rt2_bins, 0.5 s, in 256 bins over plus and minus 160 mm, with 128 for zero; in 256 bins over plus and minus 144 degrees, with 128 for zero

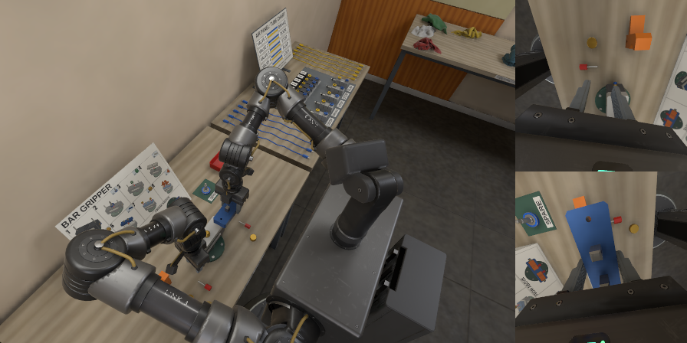R 420 -129 960, 0 0 -100, -100 -4 0, 52. L 405 110 939, 0 0 -100, 97 -22 0, 39. Base. Camera 103 384 1886, 27 -59 -76, -86 -50 9

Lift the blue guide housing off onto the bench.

0 106 36 73 128 128 128 156 153 54 136 128 128 117 165 128 128 128
